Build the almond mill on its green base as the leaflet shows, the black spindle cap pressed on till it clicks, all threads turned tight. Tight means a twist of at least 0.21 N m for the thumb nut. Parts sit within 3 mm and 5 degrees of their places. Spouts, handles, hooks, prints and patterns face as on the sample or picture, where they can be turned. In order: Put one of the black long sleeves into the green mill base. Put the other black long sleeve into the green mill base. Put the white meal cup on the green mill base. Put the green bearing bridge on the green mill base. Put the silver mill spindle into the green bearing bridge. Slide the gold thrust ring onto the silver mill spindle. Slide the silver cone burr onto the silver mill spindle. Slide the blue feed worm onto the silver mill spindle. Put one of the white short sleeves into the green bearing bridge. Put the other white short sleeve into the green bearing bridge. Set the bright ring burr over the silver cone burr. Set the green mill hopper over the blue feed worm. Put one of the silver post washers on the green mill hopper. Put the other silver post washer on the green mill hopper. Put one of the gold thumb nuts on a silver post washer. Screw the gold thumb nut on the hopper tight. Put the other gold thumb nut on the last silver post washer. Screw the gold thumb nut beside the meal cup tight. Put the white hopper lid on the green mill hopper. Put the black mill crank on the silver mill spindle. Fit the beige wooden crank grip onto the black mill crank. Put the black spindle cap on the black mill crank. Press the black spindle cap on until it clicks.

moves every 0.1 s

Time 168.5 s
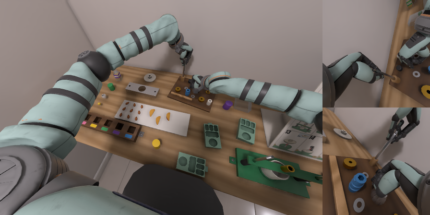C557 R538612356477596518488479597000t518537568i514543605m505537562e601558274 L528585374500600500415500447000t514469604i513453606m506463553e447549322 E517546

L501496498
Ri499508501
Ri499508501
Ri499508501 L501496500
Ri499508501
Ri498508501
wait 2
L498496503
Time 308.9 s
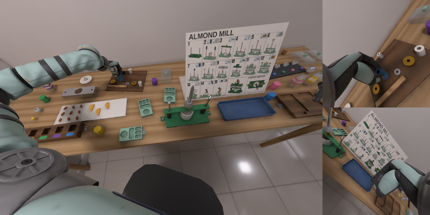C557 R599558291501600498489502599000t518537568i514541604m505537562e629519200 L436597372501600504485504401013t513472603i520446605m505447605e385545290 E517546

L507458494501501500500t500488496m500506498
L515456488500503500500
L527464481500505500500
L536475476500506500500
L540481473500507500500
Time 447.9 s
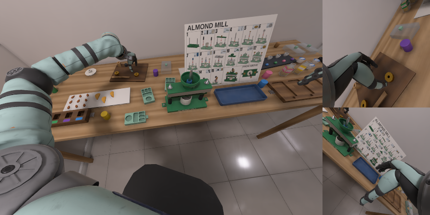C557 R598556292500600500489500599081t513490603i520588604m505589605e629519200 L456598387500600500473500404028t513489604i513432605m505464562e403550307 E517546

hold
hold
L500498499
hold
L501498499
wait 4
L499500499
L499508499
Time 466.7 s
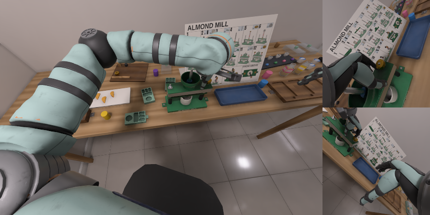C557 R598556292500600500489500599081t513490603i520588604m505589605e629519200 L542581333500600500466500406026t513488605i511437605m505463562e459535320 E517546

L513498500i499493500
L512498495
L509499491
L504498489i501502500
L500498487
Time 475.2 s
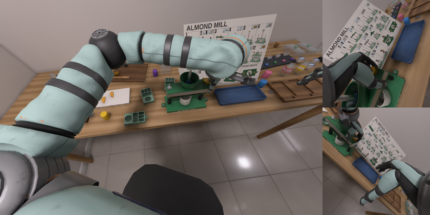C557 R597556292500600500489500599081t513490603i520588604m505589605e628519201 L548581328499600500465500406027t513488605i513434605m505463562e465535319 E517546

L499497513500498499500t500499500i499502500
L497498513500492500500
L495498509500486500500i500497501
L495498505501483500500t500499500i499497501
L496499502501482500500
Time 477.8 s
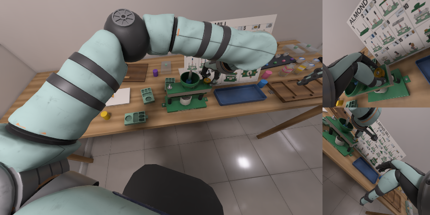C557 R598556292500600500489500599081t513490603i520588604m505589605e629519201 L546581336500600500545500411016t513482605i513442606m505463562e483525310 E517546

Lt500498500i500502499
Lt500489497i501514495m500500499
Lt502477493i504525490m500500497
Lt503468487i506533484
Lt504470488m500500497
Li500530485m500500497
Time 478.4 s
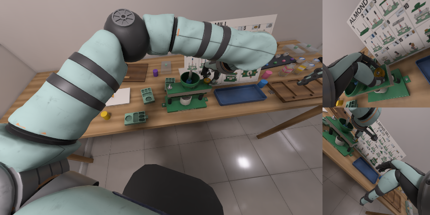C557 R598556292500600500489500599081t513490603i520588604m505589605e629519200 L547581336500600500545500411012t512479604i515445605m505463560e483525310 E517546

Lt505473490i503528488
Lt505470488i505530486m500500497
hold
Li506531485m500500497
hold
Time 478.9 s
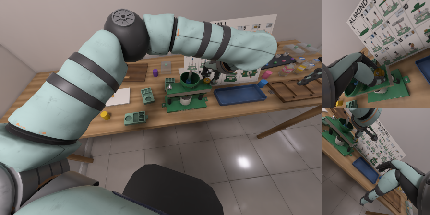C557 R598556292500600500489500599081t513490603i520588604m505589605e629519200 L546581336500600500545500411012t514479604i513445605m505463555e483525310 E517546

hold
L498498499500506500500m500499498
L498498499500517500500
L498498499500524500500t501474490i505528487e481514513
L498498499500525500500t499481494i504521492m500499499
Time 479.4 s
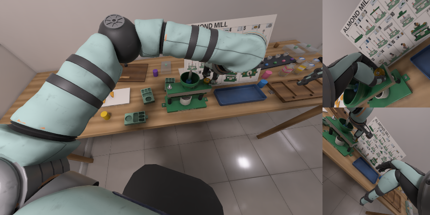C557 R598556292500600500489500599081t513490603i520588604m505589605e629519200 L546581336500600500520500402012t517479604i512445605m505462553e477528313 E517546

L499498499500526500500t497488496i503515495
L499498499500526500500t497484495i503518493
L499499499500526499500t497486496i501517494
L499498499500526499500t497482495i502520493
L498498499500525500500t497479493i503523491
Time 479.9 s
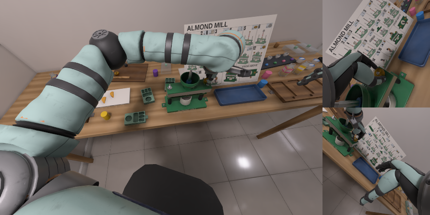C557 R598556292500600500489500599081t513490603i520588604m505589605e629519200 L547581336500600500470500404013t516479604i512445605m505462552e465536319 E517546

L498498499500526500500t497476491i504526489
L498498499500526500500t497474490i505528487
L498498499500526500500t497471488i506531485
L499498499500526500500
L499498499500526500500
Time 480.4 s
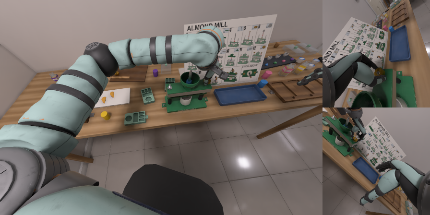C557 R598556292500600500489500599081t513490603i520588604m505589605e629519200 L547581336500600500429500430012t518478604i512445605m505462552e456543321 E517546

L498498499500521500500
hold
Lt493472489
hold
Lt491472488
Lt494480493i504523491
Lt497494499i501507499
Lt500501500i500499500
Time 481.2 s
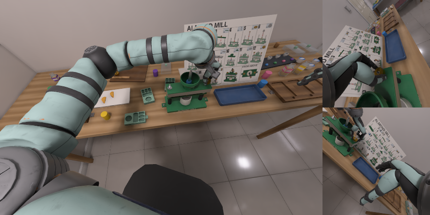C557 R598556292500600500489500599081t513490603i520588604m505589605e629519200 L546581336500600501420500439012t520478604i512444606m505462552e453546321 E517546

Lt500502500i500499500
Li500499500
Lt499502500i500499500
Lt498506500i501495499m500501502
Lt495508500i501491499m500501505
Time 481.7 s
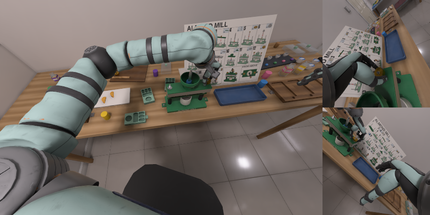C557 R598556292500600500489500599081t513490603i520588604m505589605e629519200 L546581336500600500420500440019t520482604i512440605m505462553e453546321 E517546

Lt495506500i501493499
Lt495503500i500496500m500500505
Lm500500505
L499498499500497500500t498500500i500501500
L499498499500492500500i500501500m500501503
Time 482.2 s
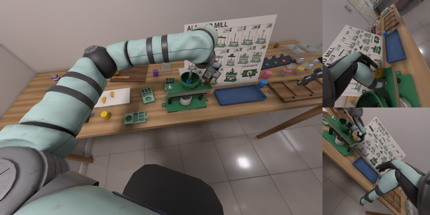C557 R598556292500600500489500599081t513490603i520588604m505589605e629519200 L547581336500600500422500437026t514487604i513434605m505463561e454545321 E517546

L499499499500488500500t499500500m500501502
L499499499500486500500
L499498499500484499500
L498498499500483500500
L498497499500483500500
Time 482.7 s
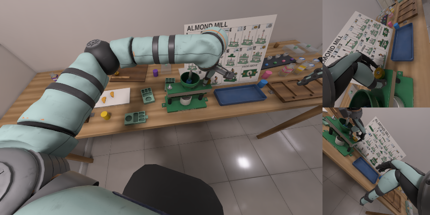C557 R598556292500600500489500599081t513490603i520588604m505589605e629519200 L546581336500600500444500417025t513487604i513435605m505464562e458542321 E517546

L499498499500483500500
L499498499500483500500
L499498499500484500500
L499498499500484500500
L498498499500483500500
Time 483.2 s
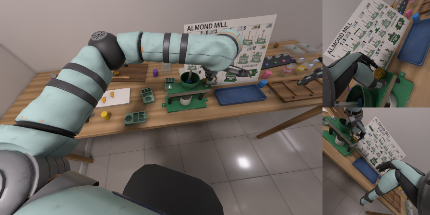C557 R598556292500600500489500599081t513490603i520588604m505589605e629519201 L547581336500600499473499404025t513487604i513435605m505464562e464536319 E517546

L498499499500483500500
L499498499500484500500
L499498499500484500500
L498498499500483500500
L499498499500483500500
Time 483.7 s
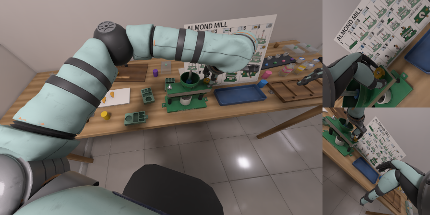C557 R598556292500600500489500599081t513490603i520588604m505589605e629519201 L546581336500600499506499400025t513487604i513435605m505464562e471531316 E517546

L499498499500483501500
L499498499500483501500
L499498499501484500500
L498498499501485500500
L498498499500486500500
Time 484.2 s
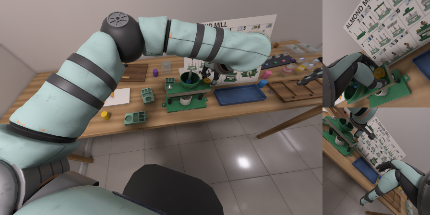C557 R598556292500600500489500599081t513490603i520588604m505589605e629519201 L546581336500600500536500407025t513487604i513435605m505464562e480526312 E517546

L499498499500490500500
L499498499500494500500
L498498499500497500500
hold
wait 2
L499499500500499499500
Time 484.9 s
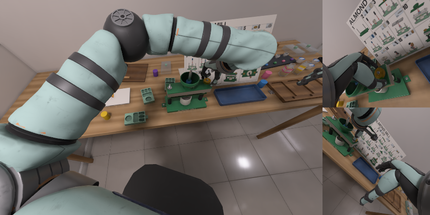C557 R598556292500600500489500599081t513490603i520588604m505589605e629519201 L546581335500600499544499410025t513487604i513435605m505464562e483525310 E517546

L499499501501498499500t500497500i500502500
L499499500t500495500i500505500
hold
Li500504500
Lt500497500i500504500
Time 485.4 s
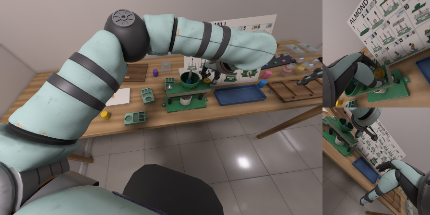C557 R598556292500600500489500599081t513490603i520588604m505589605e629519201 L546581336501600500546500411018t513483604i513439605m505464562e483525310 E517546

Li500504500
Lt500497500i500504500
Lt500502500i500504500
Lt500495499i501505499
Lt501482496i502516495m500500498
Lt502471490i504526489m500500497
Lt503469488i504527487
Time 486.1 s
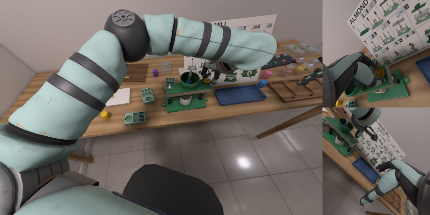C557 R598556292500600500489500599081t513490603i520588604m505589605e629519201 L547581336501600500546500411013t513479604i514444605m505464560e483525310 E517546

Lt503469488i504529487m500500497
Lm500500497
hold
Lt504476492i502522491m500500497
Lt503484495i500514495
Lt503486496i499512496m500500497
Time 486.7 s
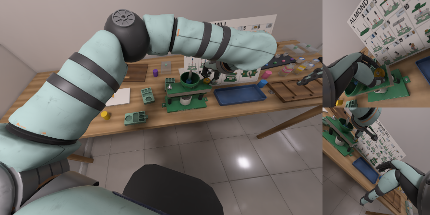C557 R598556292500600500489500599081t513490603i520588604m505589605e629520201 L546581336501600500546500411013t513479604i517445605m506464556e483525310 E517546

L499498500500507500500t503483495i498515495e495508505
L498498499500518500500t503484496i500514496m500499498
L497498499500524500500t503481495i502517495
L498498499500526500500t502478493i503520493
L498499499500526500500t500475492i504523491m500499499
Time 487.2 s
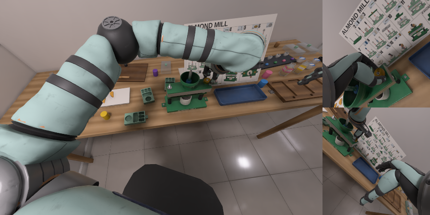C557 R598556292500600500489500599081t513490603i520588604m505589605e629519200 L546581336500600500514500401013t517479604i512444605m506463553e475529315 E517546

L499499500500526500500t498478493i504521492
L499499500500526500500t496477492i504523491
L499499499500526499500t495475490i505526488
L499499499500526499500t494472488i506529486
L499498499500526500500t492473488
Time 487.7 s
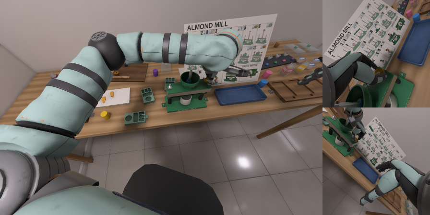C557 R598556292500600500489500599081t513490603i520588604m505589605e629519200 L547581335501600500465500406009t522476603i513445605m505462552e463538319 E517546

L497498500500521500500t491475489
L495498500500514500500
L495498500500510500500
L495498501500509500500t489477490i505528486
L495498501500508500500
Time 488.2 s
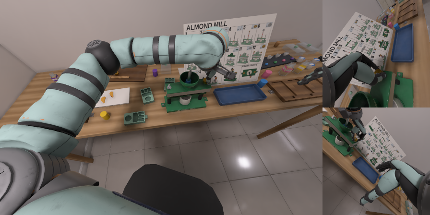C557 R597556292500600500489500599081t513490603i520588604m505589605e628519201 L547581335500600501440501420007t523474603i513446604m505462552e457542321 E517546

L495498501500508500500
L495498501499513500500
L495498501499521500500t486477490
L496498501500497500500t495478490i504525488
hold
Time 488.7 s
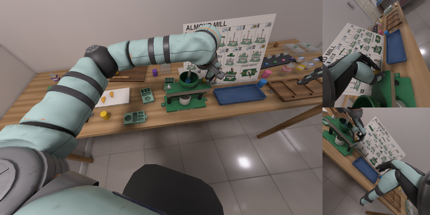C557 R597556292499600500489500599081t513490603i520588604m505589605e628519201 L547581335501600500429501429002t520470602i515450603m505462552e455544321 E517546

hold
L494498503
hold
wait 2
L497498500500500500500
hold
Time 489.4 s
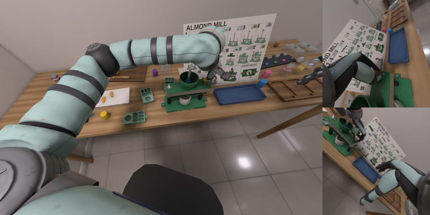C557 R597556292499600500489500599081t513490603i520588604m505589605e628519201 L548581335501600500431501427000t521463599i514452603m506462552e456544321 E517546

Lt496484493i505524488
Lt496491497i505523488
hold
Lt495492496i505525487
L495499498t496495497i504522488m500500501
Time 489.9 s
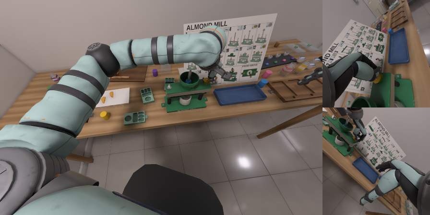C557 R597556291500600500489500599081t513490603i520588604m505589605e628519200 L548581334501600500431501427000t521454597i514453604m506462552e456544321 E517546

Lt494508503i502509496m500500502
Lt492526506i499489501m500501505
Lt492530507i498481502m500501508
Lt491533506i498479502
Lt489531505i499487501
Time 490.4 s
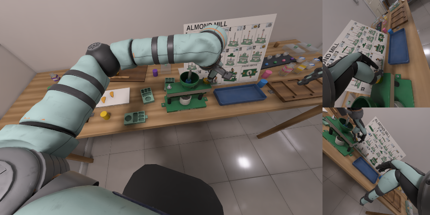C557 R597556292499600500489500599081t513490603i520588604m505589605e628519201 L549580335501600501432501427003t521465599i512435606m506463560e456544321 E517546

Lt488534504i500496500m500500503
Lt486537503i500501500
Lt484541501
Lt483542500
L496499500500498500500t498504500
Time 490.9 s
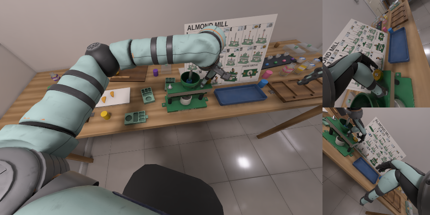C557 R598556291500600500489500599081t513490603i520588604m505589605e629519201 L548581335501600500432501427044t505506602i512434606m506463562e457544321 E517546

L498499502500493500500t505487502
L498499502500489500500t507482502
L497498501500486500500t505487501
L497497500500484500500
L497498500500482500500
